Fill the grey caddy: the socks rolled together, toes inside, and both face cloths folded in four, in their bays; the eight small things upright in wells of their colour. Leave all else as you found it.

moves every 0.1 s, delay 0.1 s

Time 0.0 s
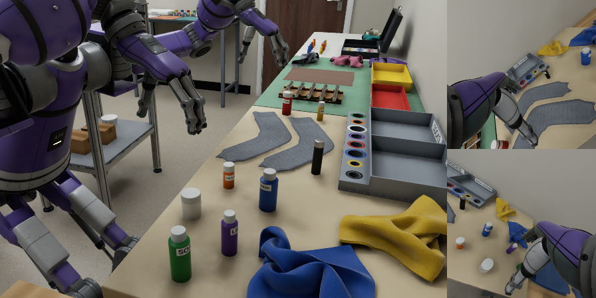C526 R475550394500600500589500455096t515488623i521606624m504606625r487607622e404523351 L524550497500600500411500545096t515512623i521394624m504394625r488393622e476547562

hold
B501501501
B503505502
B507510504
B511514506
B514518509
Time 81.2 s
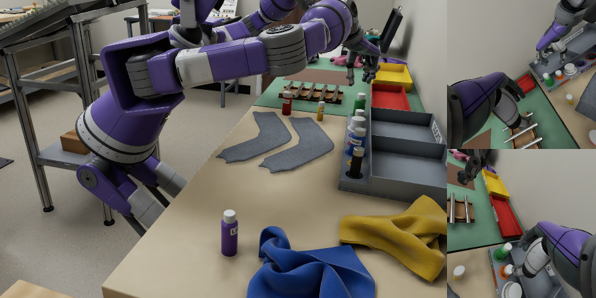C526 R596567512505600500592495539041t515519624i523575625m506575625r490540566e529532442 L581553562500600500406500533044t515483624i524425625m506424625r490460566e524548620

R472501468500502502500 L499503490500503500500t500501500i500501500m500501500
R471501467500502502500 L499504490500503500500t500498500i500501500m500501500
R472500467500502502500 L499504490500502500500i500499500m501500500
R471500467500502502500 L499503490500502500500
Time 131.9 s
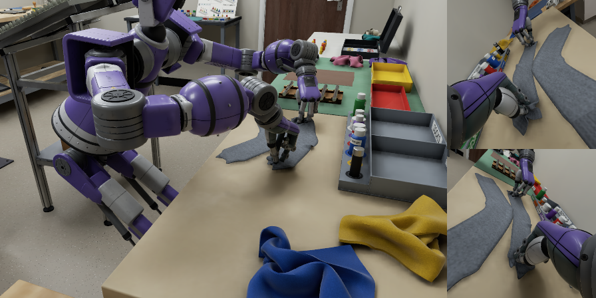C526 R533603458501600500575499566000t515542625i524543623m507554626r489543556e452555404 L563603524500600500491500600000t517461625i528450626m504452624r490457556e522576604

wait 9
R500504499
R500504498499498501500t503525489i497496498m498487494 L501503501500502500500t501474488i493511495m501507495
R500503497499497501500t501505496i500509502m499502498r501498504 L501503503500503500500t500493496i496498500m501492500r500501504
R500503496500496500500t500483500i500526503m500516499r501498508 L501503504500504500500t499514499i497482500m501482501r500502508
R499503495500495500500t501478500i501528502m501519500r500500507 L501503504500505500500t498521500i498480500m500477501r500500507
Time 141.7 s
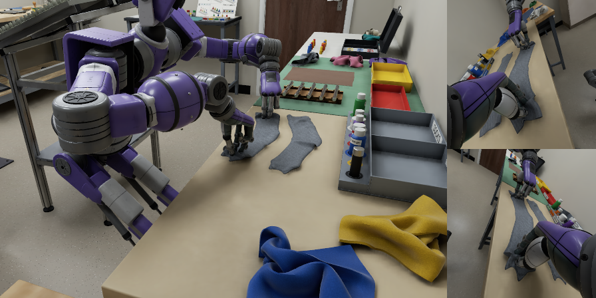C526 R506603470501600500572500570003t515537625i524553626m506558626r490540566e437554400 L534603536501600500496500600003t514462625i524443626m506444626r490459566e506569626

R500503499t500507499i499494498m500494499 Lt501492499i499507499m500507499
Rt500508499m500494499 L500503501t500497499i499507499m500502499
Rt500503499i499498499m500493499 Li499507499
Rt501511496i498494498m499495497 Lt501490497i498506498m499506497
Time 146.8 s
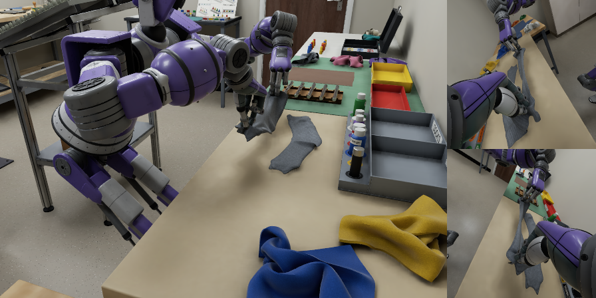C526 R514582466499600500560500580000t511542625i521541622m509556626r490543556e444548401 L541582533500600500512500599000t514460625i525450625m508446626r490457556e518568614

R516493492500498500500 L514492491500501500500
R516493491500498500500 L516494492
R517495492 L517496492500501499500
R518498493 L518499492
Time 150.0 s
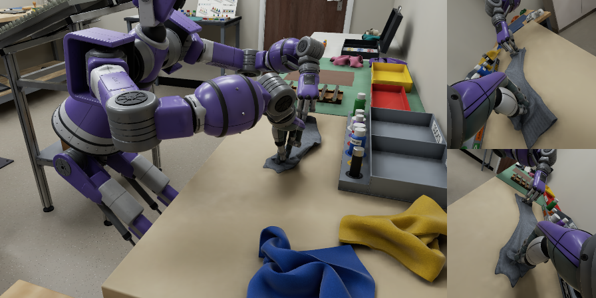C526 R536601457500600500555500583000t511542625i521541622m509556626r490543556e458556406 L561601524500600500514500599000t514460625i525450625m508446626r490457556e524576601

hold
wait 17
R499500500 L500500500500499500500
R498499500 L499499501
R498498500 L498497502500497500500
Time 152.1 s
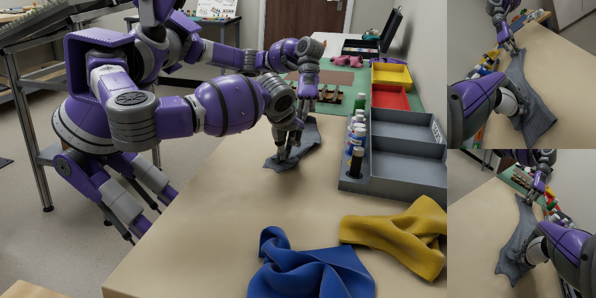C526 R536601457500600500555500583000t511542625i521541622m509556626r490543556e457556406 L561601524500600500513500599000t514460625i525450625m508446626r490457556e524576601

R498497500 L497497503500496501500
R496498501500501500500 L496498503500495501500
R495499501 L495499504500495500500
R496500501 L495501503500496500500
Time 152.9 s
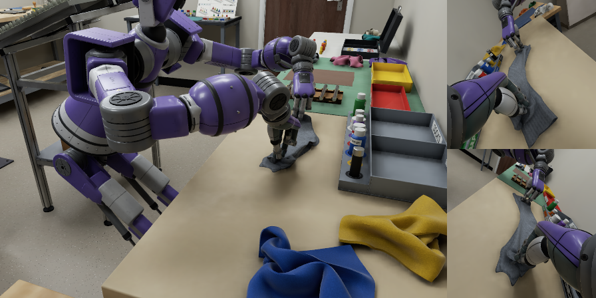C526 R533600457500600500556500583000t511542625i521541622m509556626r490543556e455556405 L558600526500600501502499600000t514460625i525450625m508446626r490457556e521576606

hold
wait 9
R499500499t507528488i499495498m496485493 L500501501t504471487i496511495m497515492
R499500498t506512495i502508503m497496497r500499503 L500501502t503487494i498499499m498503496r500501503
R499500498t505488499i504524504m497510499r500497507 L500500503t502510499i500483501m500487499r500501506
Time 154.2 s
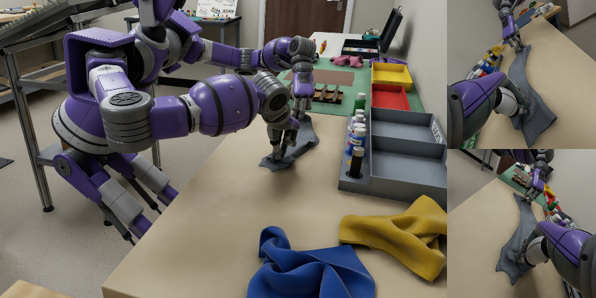C526 R533600457500600500556500583000t511542624i521541622m510556626r490543556e455556405 L558601526500600500502500600000t513459625i524450625m506446626r490457556e521576606

R498501497t504478501i503534504m498518499r500499506 L500500503t502523500i500479501m501481499r500502509
R498501497t504472501i503526501m498518499r500499506 L500501503500499500500t501527500i500478499m501480500r500502507
R498500498t500484500i499514499m499511500r500500505 L500501503t500515500i499488499m500489500r500501504
R498500498t500494500m500503500 L500500503i499495500m500497500
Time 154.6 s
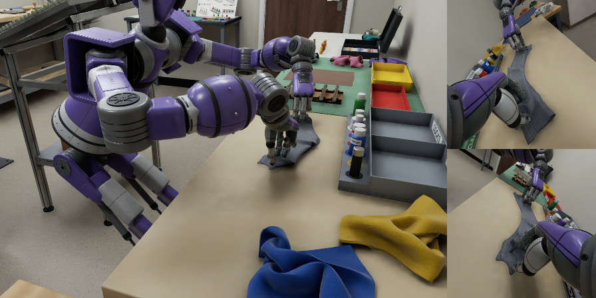C526 R532601456500600500556500583039t515520625i525573626m506575625r490540564e454556405 L558601527500600500501500600040t515481624i524426625m507425625r490460565e521576607

R499501498i499502500m500499500r500500501 L500500503
R499501498 L500501503t500499500i500501500
R498500497t500501500 L500501503
R498500497 L500500503
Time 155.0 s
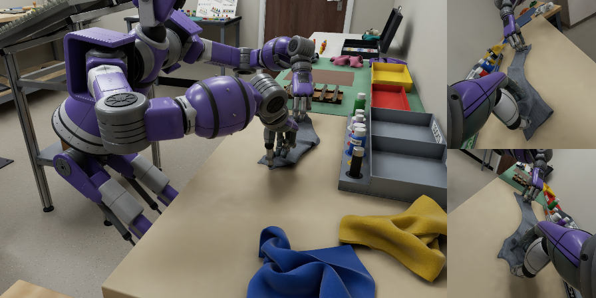C526 R532601455500600500556500583043t515518625i524576625m506576625r490540566e453556404 L558601529500600500501500600042t515482624i523425625m506424625r490460566e520575608

R498500497 L500500503500499500500
R499501497 L500501503
R499501498 L500501503
R498500498 L500500503
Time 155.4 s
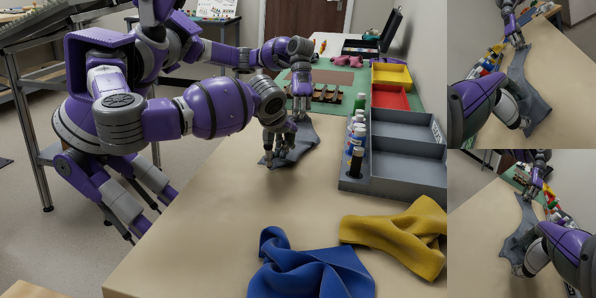C526 R531601453500600500556500583043t515518625i524576625m506576625r490540566e452557404 L558601530500600500500500600042t515482624i524425625m506424625r490460566e519575610

R498500498499500499500 L500500503
R499500498 L500501503
R499501498
L500500501
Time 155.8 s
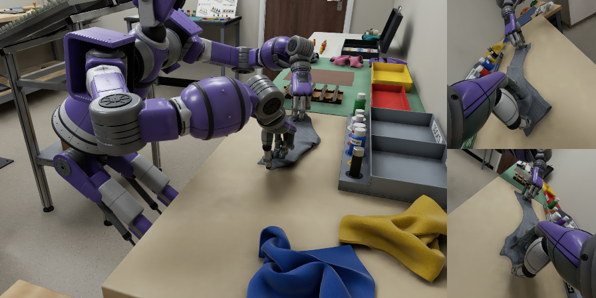C526 R530601453500600499556500583043t515518625i524576625m506576625r490540566e451557403 L558601531500600500500500600042t515482624i524425625m506424625r490460566e518575610

R500500500
hold
hold
R500497500 L500497500
R500493500 L500493500
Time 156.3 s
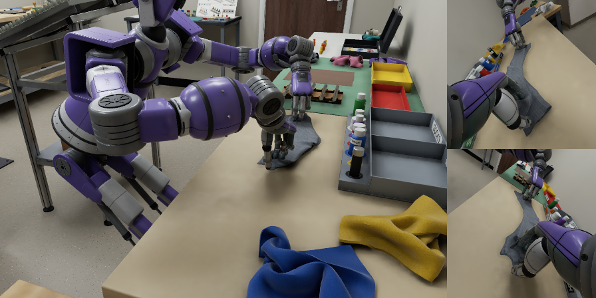C526 R530601453500600499556500583043t515518625i524576625m506576625r490540566e451556403 L558601532500600500500500600042t515482624i524425625m506424625r490460566e519575611

R500489500501499501500 L500489500
R500487499 L500485500
R498484496 L500481503
R495483492e493490497 L500480507499500500500
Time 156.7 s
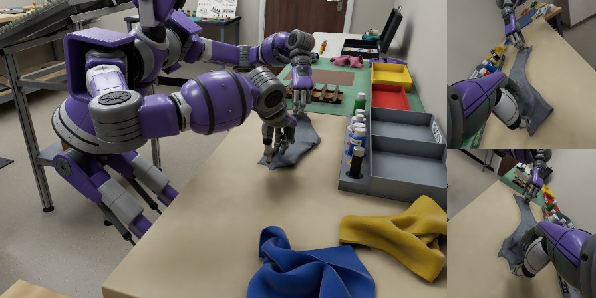C526 R530595452500600500555500583042t515518625i524576625m506575625r490540566e451555403 L558594532500600500500500600042t515482624i524425625m506424625r490460566e520573610

R493484489 L500480511
R492487487 L499482512
R493490488 L500484511
R494492489 L500488509
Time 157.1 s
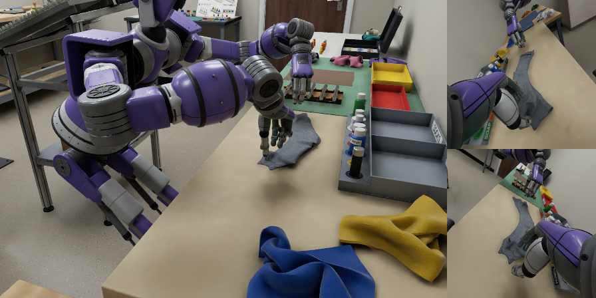C526 R527590447500600500555500583042t515518625i524576625m506575625r490540566e448552402 L558587536500600499500501600042t515482624i524425625m506424625r490460566e519570612

R496495493 L500492507
R498497496 L500495504
R499498498 L500497502
hold
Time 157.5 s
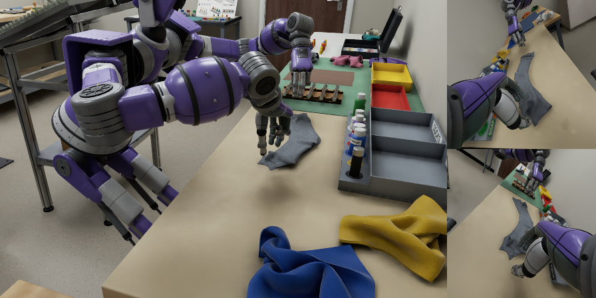C526 R525587444500600500555500583042t515518625i524576625m506575625r490540566e445551401 L558584539500600499500501600042t515482624i524425625m506424625r490460566e519568613

hold
hold
R501503502500501500500t500505500i500495500m500496501 L501498502500498500500
R501505504 L502495505500497500500
R502507506500502500500t500505500i500495500m500495500 L503492508500496499500
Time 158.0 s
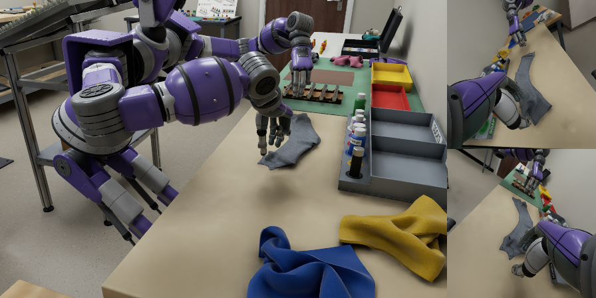C526 R525588445500600500556500583038t515521625i524573625m506573626r490540566e446551401 L558583540500600499498501600042t515482624i524425625m506424625r490460566e519568614

R503508508500504500500t500504499m500498499 L504489511501494500500
R504511510500505500500t501512497i499494499m500494498r500500498 L505486513501493500500e496489508
R505513512500505499500t500502500i500499500m500499500r500499500 L505484515500492500500
R504515511500504499500t500506499i500496499m500496499r500500499 L506482516500491500500
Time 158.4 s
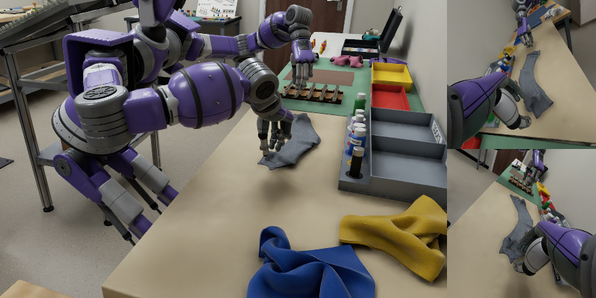C526 R527593450500600500562500579022t516530623i523567625m506568624r490540565e447553402 L560577546500600500487500599042t515482624i524425625m506424625r490460566e517564617

R503515509500503500500t499495501i500501500m500501501r500500501 L506483516500491500500
R503514505500502500500 L505485514500492500500
R501512502 L504489510500495500500
R500509500 L503492507501496500500
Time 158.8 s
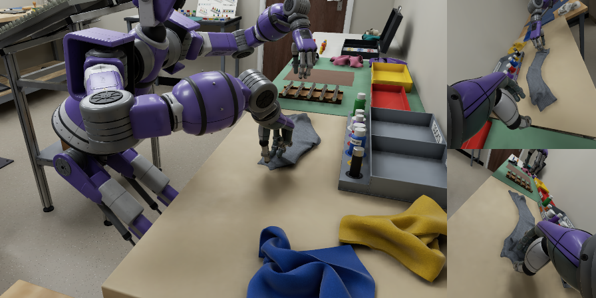C526 R528599452500600500564500577027t515526624i523567625m506568625r490540566e448555402 L562571551500600500477500597042t515482624i524425625m506424625r490460566e516561619

R500506500 L501495505
L501498503500499500500
hold
L500500500
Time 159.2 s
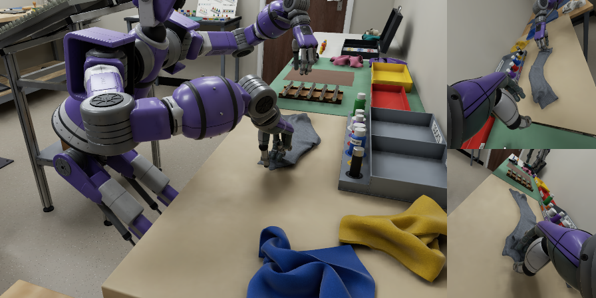C526 R528601452500600500564500577028t515525624i523568625m506568625r490540566e448556402 L563569553500600500474500596042t515482624i524425625m506424625r490460566e515560620

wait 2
R500501500
R500502500
R500503500
R500503500
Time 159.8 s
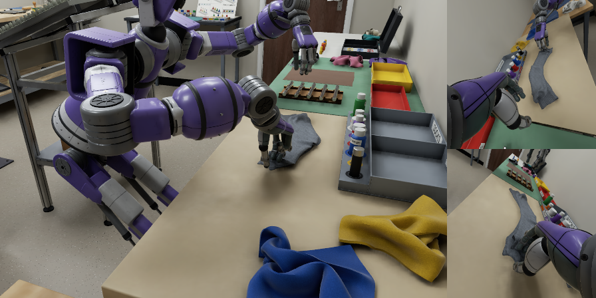C526 R528601452500600500564500577028t515525624i523568625m506568625r490540566e448556402 L563569553500600500474500596042t515482624i524425625m506424625r490460566e515560620

R500503500
R500503500
R500503500
R500503500
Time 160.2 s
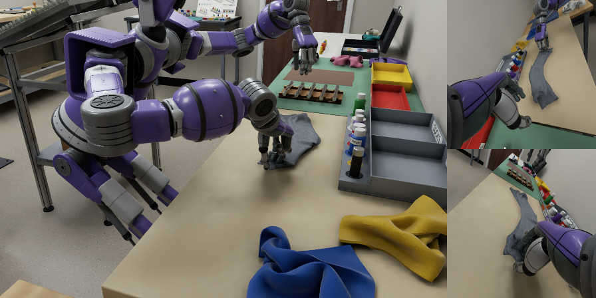C526 R528603452500600500564500577028t515525624i523568625m506568625r490540566e448557402 L563569553500600500474500596042t515482624i524425625m506424625r490460566e515560620

R500503500
hold
Ri501501500
Ri501502501
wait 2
Rt500504500i500496500m500496500
Ri500495500
Rt500504500i500495500m500496500
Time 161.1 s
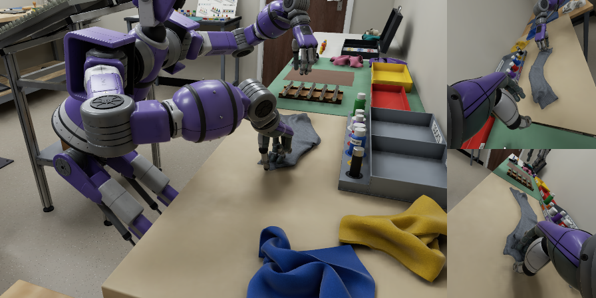C526 R529603452501600500564499577024t515527624i524566625m506566625r490540566e448557402 L563569553500600500474500596042t515482624i524425625m506424625r490460566e515560620

Rt500504500i500495500m500496500
R499503499i500495500m500496500
Rt500503500i500495500m500496500
Rt500503500i500495500m500496500
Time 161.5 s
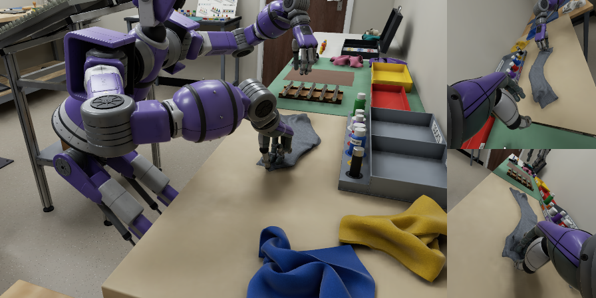C526 R529603452501600500564499577015t515531624i524560625m506561625r490540566e448557402 L563569553500600500474500596042t515482624i524425625m506424625r490460566e515560620

Rt500504500i500495500m500496500
Rt500504500i500495500m500496500
Rt500504500i500495500m500496501
Rt500504500i500495500m500496501
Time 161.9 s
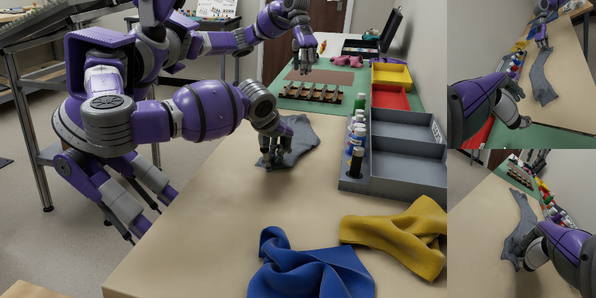C526 R529603452501600500564499577005t515535624i524554625m506556625r490540566e447557402 L563569553500600500474500596042t515482624i524425625m506424625r490460566e515560620

Rt500504500i500495499m500496500
Rt500504500i500496499m500495500
Rt500504500m500496500
Rt500505500m500496500
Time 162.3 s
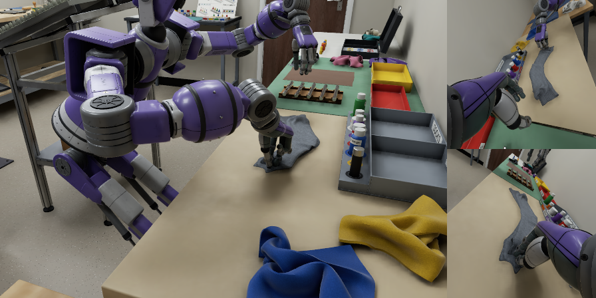C526 R529603452501600500564499577000t515539625i524548625m506550625r490540566e447557402 L563569553500600500474500596042t515482624i524425625m506424625r490460566e515560620

Rt500506499
Rt500507499
Rt501508498i499497499
Rt502517493i497492496m499494496r500500498
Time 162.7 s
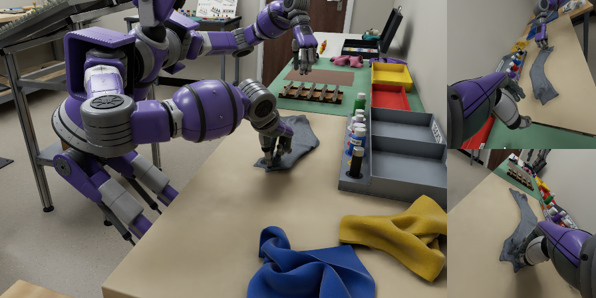C526 R528603452501600500564499577000t515541625i524548625m506548625r490540566e447557402 L563569553500600500474500596042t515482624i524425625m506424625r490460566e515560620

Rt503527487i495487494m498489493r500500497
Rt503529485i494486493m498487492r500500497
Rm498488493r500500497
R500503500m498489494r500500497
Rt503526487r500500497
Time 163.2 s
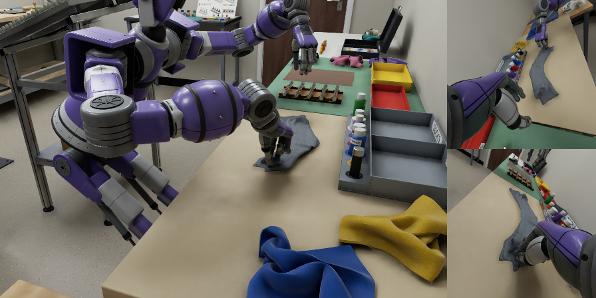C526 R528603452500600500564500577000t516545624i525548625m506546624r490540562e447557402 L563569553500600500474500596042t515482624i524425625m506424625r490460566e515560620

Rr500501497
Ri494487494r500501497
hold
Rr500501498
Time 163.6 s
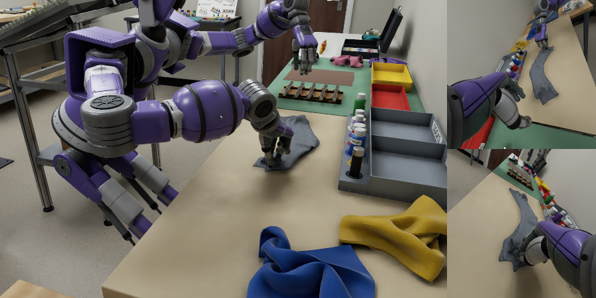C526 R529603452500600500564500577000t515545624i525546624m505545624r490541558e447557402 L563569553500600500474500596042t515482624i524425625m506424625r490460566e515560620

hold
Rr500501499
R500500500t503522489i495491496m499492495r500501500
Rt501507496i498502500m501504499r500499504
R500499499t500488500i499516502m500515502r500498508
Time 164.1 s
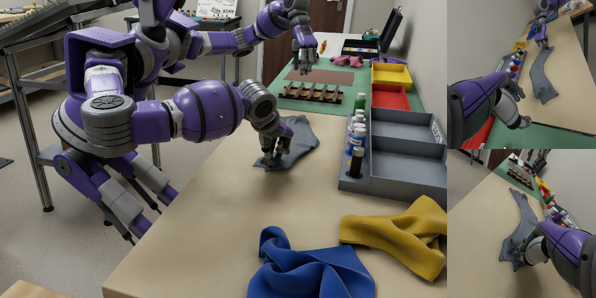C526 R528603452500600500564500577000t516545624i526546624m507545624r490543556e448557402 L563569553500600500474500596042t515482624i524425625m506424625r490460566e515560620

R500496499t499482501i498519502m500521503r500498508
R500494499i499516499m500516502r500499506
R499492499i499513498m500509500
R498491497i500505499r500500501
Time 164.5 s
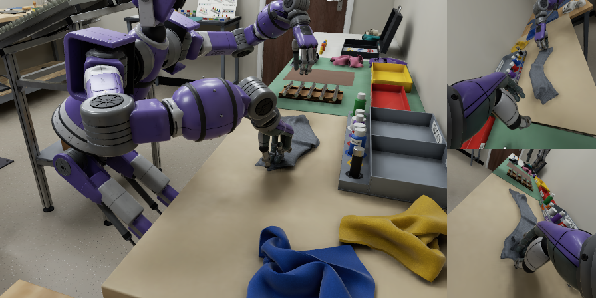C526 R528601452500600500564500577022t515528624i524564625m507565625r490540566e447556402 L563569553500600500474500596042t515482624i524425625m506424625r490460566e515560620

R497493495502500498500i500502501
R497495494503499498500i500499501
R497497494503499498500
R498498495
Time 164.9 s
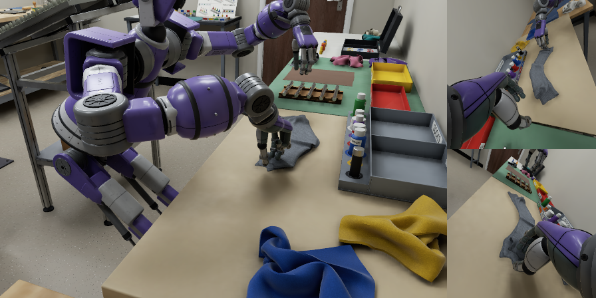C526 R527598450502600503563496577026t516526625i524568625m507568625r490540566e444556401 L563569553500600500474500596042t515482624i524425625m506424625r490460566e515560620

R498499497501500499500
R499500499501500499500
hold
R500500500
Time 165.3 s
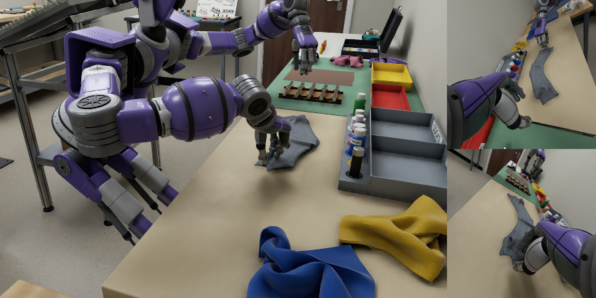C526 R527598449504600505563494577026t516526625i524568625m507568625r490540566e443556401 L563569553500600500474500596042t515482624i524425625m506424625r490460566e515560620

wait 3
R501500501500499501500t499498500i500501500m500501500
R502501502
R504501503499499501500t500499500
R505501505
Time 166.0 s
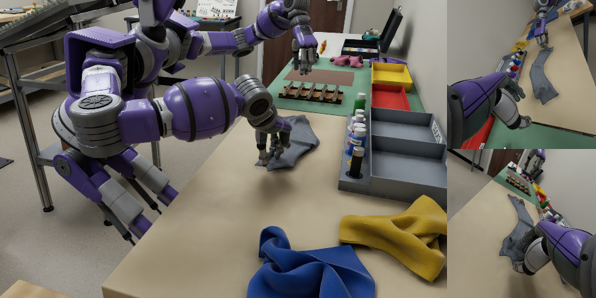C526 R527598449503600505562494578028t515525625i524568625m507568625r490540566e444556401 L563569553500600500474500596042t515482624i524425625m506424625r490460566e515560620

R506502506498499501500
R506503506498499501500
R505504504
R502505502
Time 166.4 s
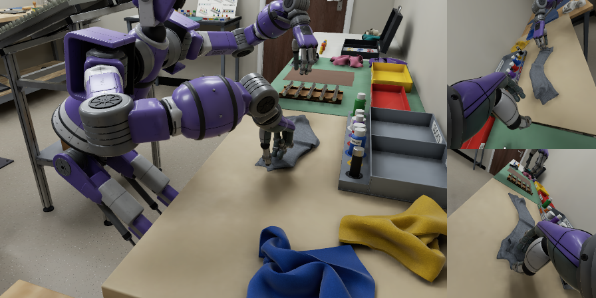C526 R530599452502600502561497579029t515525625i524568625m507569625r490540566e448557403 L563569553500600500474500596042t515482624i524425625m506424625r490460566e515560620

R500505501
R500503500
hold
hold
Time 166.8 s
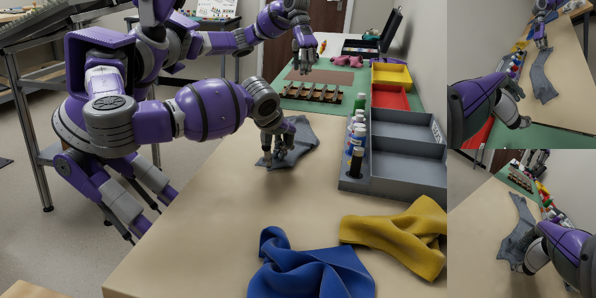C526 R530601452502600502561497579029t515525625i524568625m507568625r490540566e448557403 L563569553500600500474500596042t515482624i524425625m506424625r490460566e515560620

R500500500
R500502500
R500503500
R500503500
R500503500
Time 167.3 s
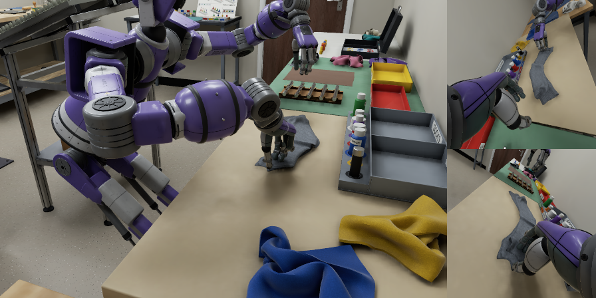C526 R530602452502600502561497579029t515525625i524568625m507568625r490540566e448558403 L563569553500600500474500596042t515482624i524425625m506424625r490460566e515560620

R500503500
R500504500
R500504500
R500504500
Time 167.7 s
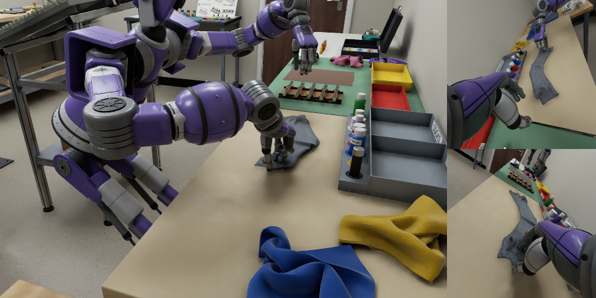C526 R530603452502600502561497579028t515525625i524568625m507568625r490540566e448558403 L563569553500600500474500596042t515482624i524425625m506424625r490460566e515560620

Ri500501500
hold
Rm499501501
Rm499502501
hold
Ri500502501
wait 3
Rm501502501
hold
Rt500505500i500496500m500496500
Rt500506500i500495500m500495500
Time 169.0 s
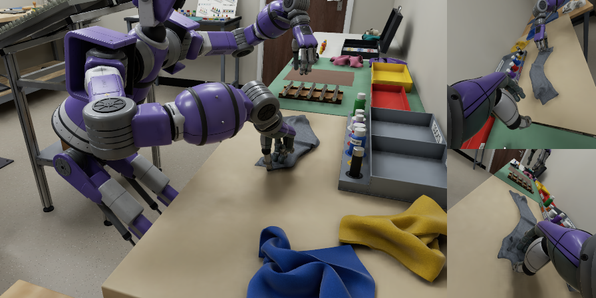C526 R530603452502600503561496579028t515525625i523568625m506569625r490540566e448558403 L563569553500600500474500596042t515482624i524425625m506424625r490460566e515560620

Ri500495500m500495500
Rt500505500i500494500m500495500
R499504499t500505500i500495500m500495500
Rt500505500i500494500m500495500
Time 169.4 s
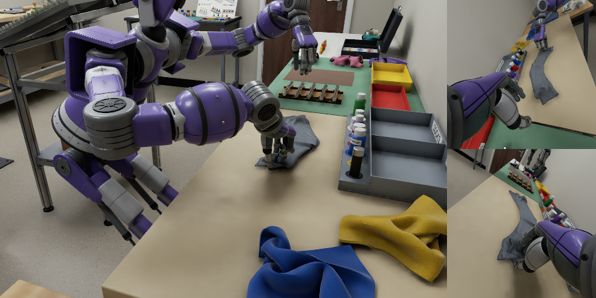C526 R530603452502600503561496579015t515532625i524562626m506562625r490540566e448558403 L563569553500600500474500596042t515482624i524425625m506424625r490460566e515560620

Rt500505500i500494500m500495500
Rt500505500i500494500m500495500
Rt500505500i500494500m500495500
Rt500506499i500494499m500495500
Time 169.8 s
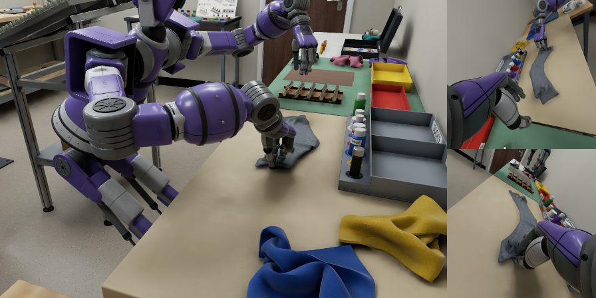C526 R530603452502600503561496579003t515537625i524555626m506556625r490540566e448558403 L563569553500600500474500596042t515482624i524425625m506424625r490460566e515560620

Rt500507500i500493499m500495500
R499504499t500508499m500494499
Rt500512496i498495498m499495498r500500499
Rt502524491i496489496m499490495r500500497
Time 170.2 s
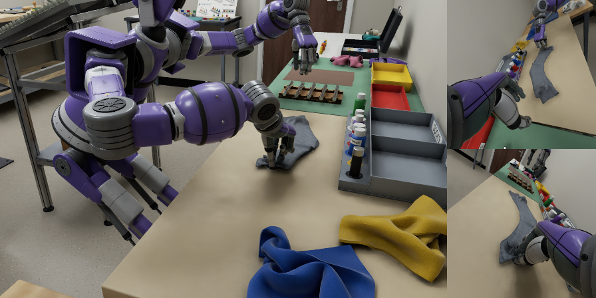C526 R530603452502600503561496579000t515538626i524551626m507553626r490540566e448558403 L563569553500600500474500596042t515482624i524425625m506424625r490460566e515560620

Rt503533484i495485493m498485492
R500503499t504533484r500500497
Rr500500497
R499504500t503534485i495486494r500500497
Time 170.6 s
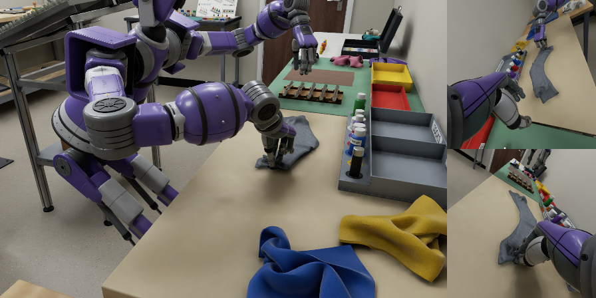C526 R530603452502600502561497579000t515539626i524548625m509551625r490540562e448558403 L563569553500600500474500596042t515482624i524425625m506424625r490460566e515560620

Rr500500497
Rr500501497
Rr500501497
hold
